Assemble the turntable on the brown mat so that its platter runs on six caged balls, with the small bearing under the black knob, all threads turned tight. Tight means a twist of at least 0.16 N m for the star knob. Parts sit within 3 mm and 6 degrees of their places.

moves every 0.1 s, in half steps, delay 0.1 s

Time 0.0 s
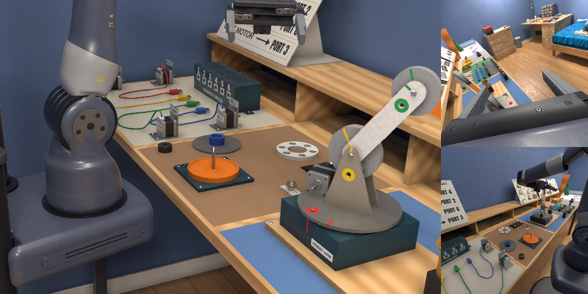C522 R523559516501531405400498499110e454510534

hold
R503504503503498501500
R506510511503492503500
R515520522506484504500
R521530535509476507500
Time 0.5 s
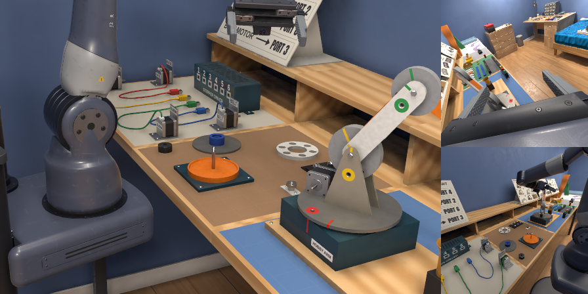C522 R525561518504533406400497494110e454510534

R527540545512470510500
R529546549515468512500
R529548551515468512500
R531550557515466512500
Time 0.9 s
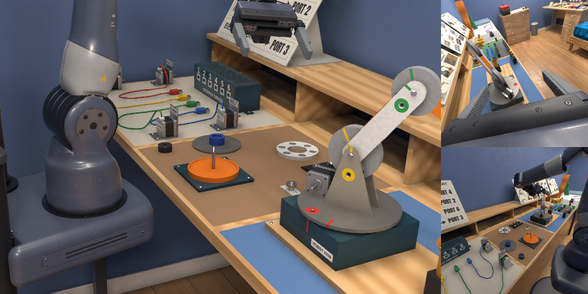C522 R531570528522542412404491472110e454510536

R532552559515466512500
R533556560515466512500
R531560561514466510500
R530560564512466510500
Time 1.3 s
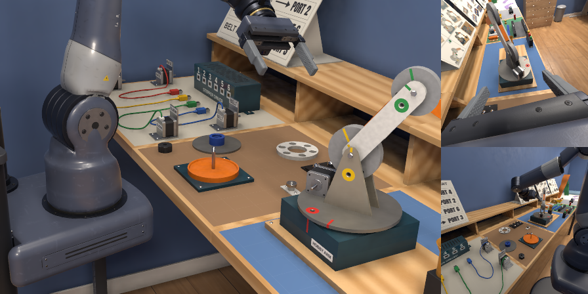C522 R538582541538553425416487448110e456511539

R528562564513466512500
R529564566515468512500
R528568571515468512500
R524568572515468512500
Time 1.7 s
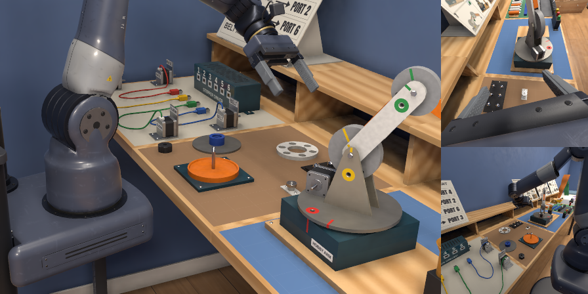C522 R544596555550564441432487428110e460512543

R522568577516466513500
R518564579516466513500
R515566582515466512500
R514568584517466511500
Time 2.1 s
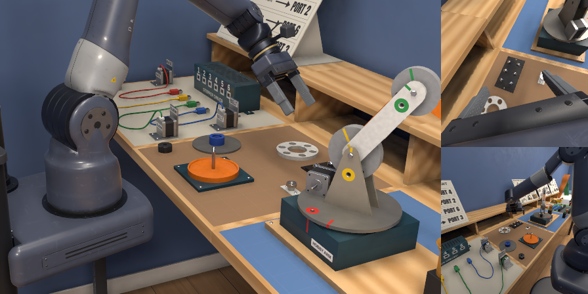C522 R549610573555574462453490412110e466515549

R511564583517468511500
R509562584515468512500
R507552572512474509500
R505534547510482505500
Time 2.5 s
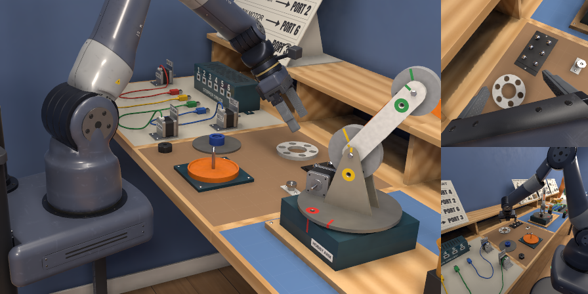C522 R552625591555582483475497403110e472520556

R503518525507490502500
R500504506
hold
hold
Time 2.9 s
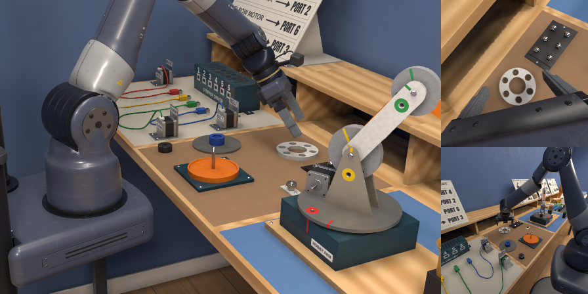C522 R552628596555583490481500402110e475522559

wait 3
R499498496
hold
hold
R501496497
R501484497
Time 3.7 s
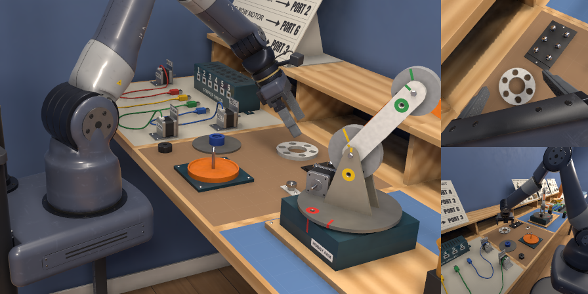C522 R552628596555583490481500402110e475522559

R502480499500498500500
R510514498499494498500
R522556496499492496500
R525582497499492496500
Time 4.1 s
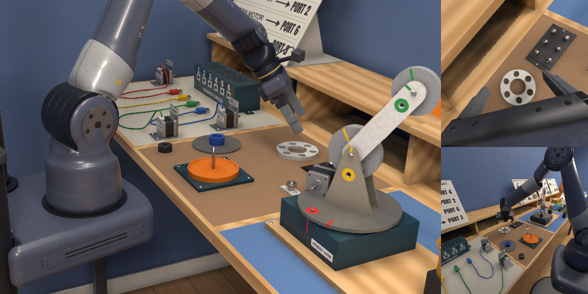C522 R553627596556583491483500401110e475522559

R521584499501492496500
R514568497501494497500
R508540497
R504524499500498500500
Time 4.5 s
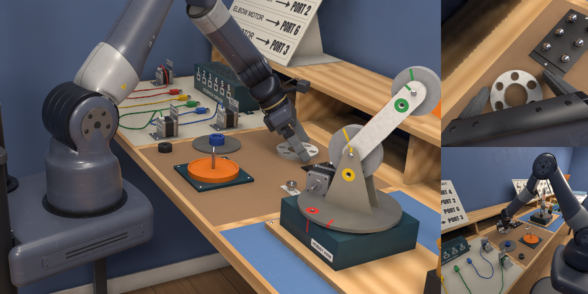C522 R558644595558581493489500401109e484530565

hold
R504524499501498502500
hold
hold
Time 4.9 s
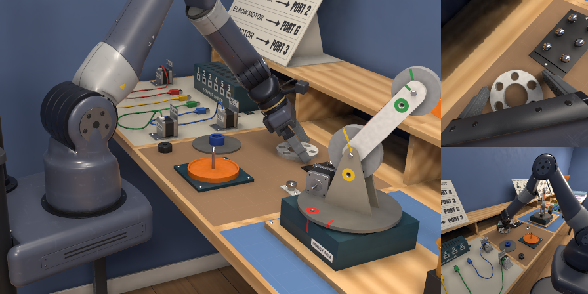C522 R558644595559580493489500401109e484530565

R504516499
R502508499
R494492502502496506500
R487478505501494508500
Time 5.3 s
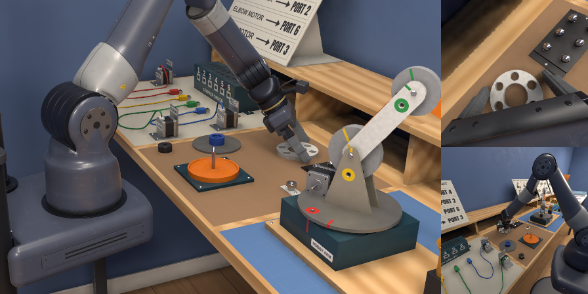C522 R558644595559580493489500401109e484530565

R483474506500494506500
R483482506502494506500
R490492502
hold
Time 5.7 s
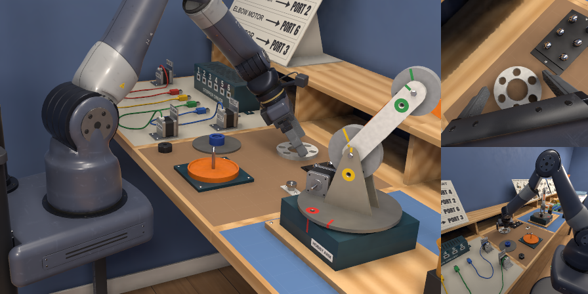C522 R555640597555583496493500400110e481527562

hold
hold
R499498498499504498500
R497498499499508498500
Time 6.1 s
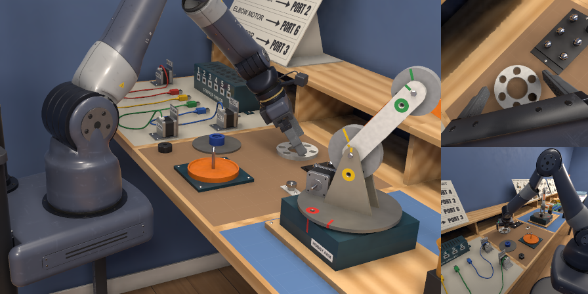C522 R554640597555584496493501400110e481527562

R497500499499512496500
R497502499498514494500
R497510499498512494500
R497516499499508496500
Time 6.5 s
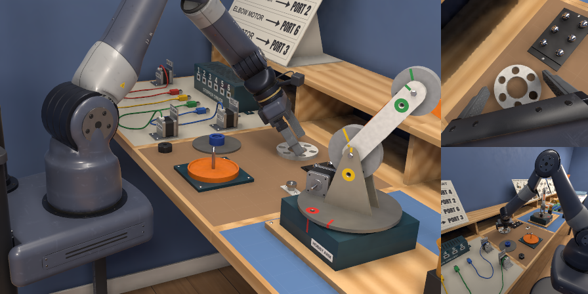C522 R554640597557582490484500401110e480528564

R499512498
R499506498
hold
hold
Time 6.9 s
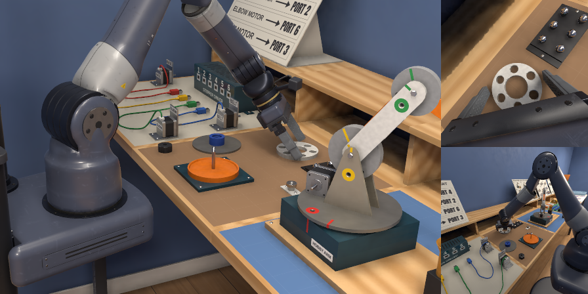C522 R554642597558581489482499402110e481529566

R499500498500500500480
hold
hold
hold
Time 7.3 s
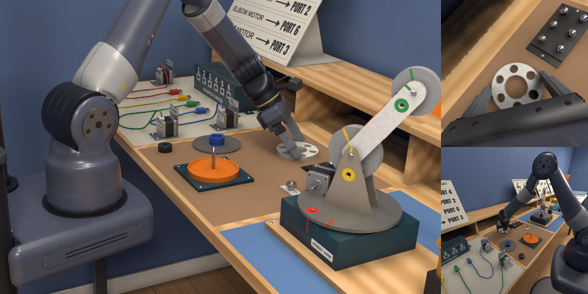C522 R554643597558581488482499402099e482530566

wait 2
R499482498
R497462499502498499500
R492432495502496499500
R483412487500494500500
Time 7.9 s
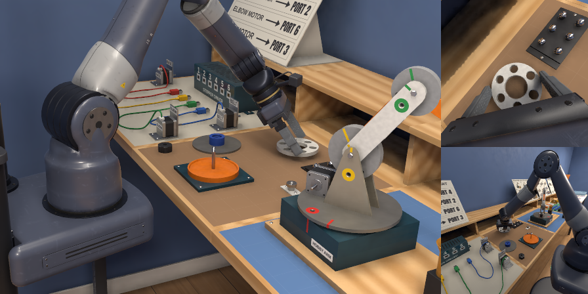C522 R554639597558581489482500402098e480527565

R462412471500492500500
R439428456500490500500
R424454443500488500500
R415478437498488501500
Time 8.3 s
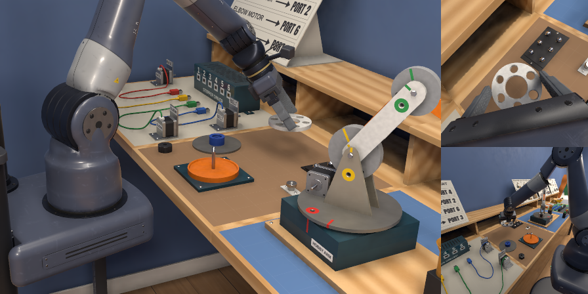C522 R546622591559581493488500401098e467517552

R410490435498488501500
R410492435501488502500
R409494433501488502500
R409498433500488500500
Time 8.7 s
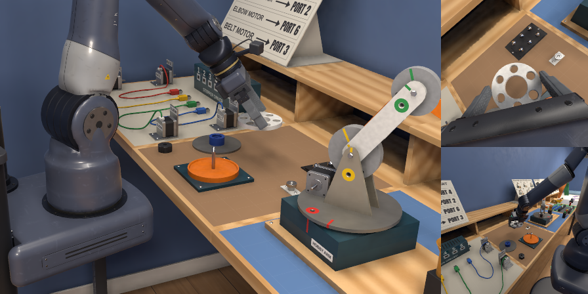C522 R527618578559581498498500400098e451510537

R413514438500488500500
R422534443499490503500
R444556459498494501500
R470568475500496500500
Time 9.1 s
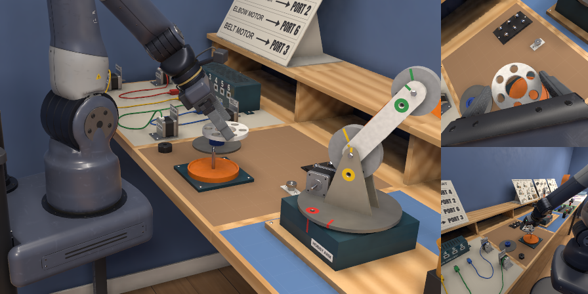C522 R508621565559581504506500400098e437508523

R485562488
R494544496
R497522499
hold
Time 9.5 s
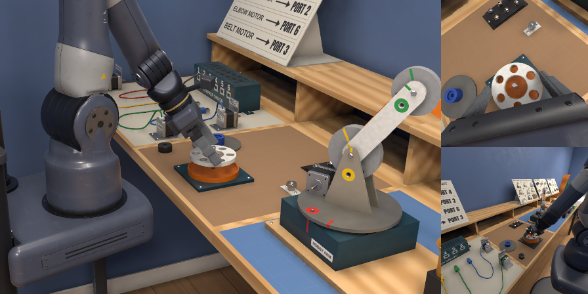C522 R503633561559581505508500400098e446509532

hold
R502500499
hold
hold
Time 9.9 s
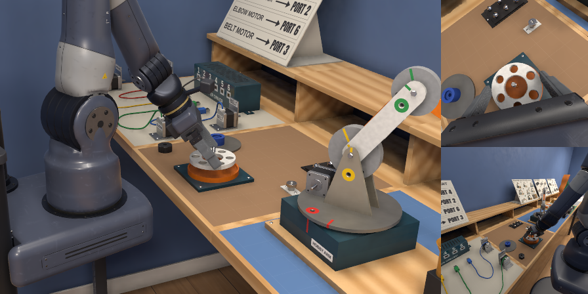C522 R503634561559581505508500400098e447509534

hold
hold
hold
R501500502
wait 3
R501506497
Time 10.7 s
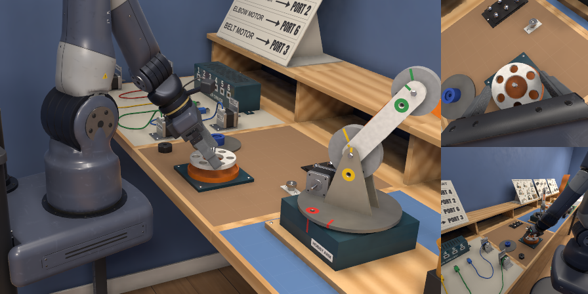C522 R503634562559581505508500400098e447509534

R501512496
R503516497
R501518497
R501514497
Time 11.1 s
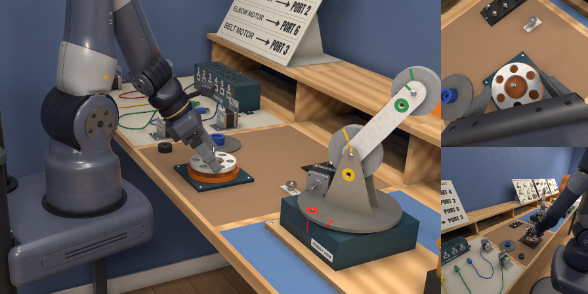C522 R503636561559581505508500400098e450510537

R499508498500498500510
hold
R500500500
hold
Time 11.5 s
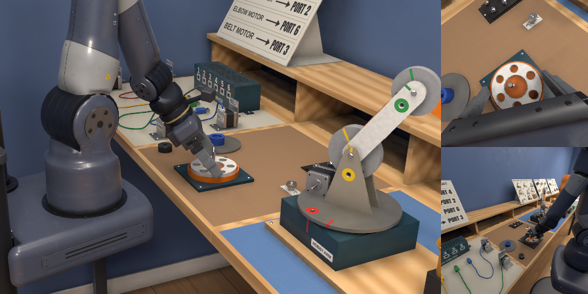C522 R503638561559581505509500400108e452510540

hold
hold
R499484498
R506468500500502500500
R534462505499504498500
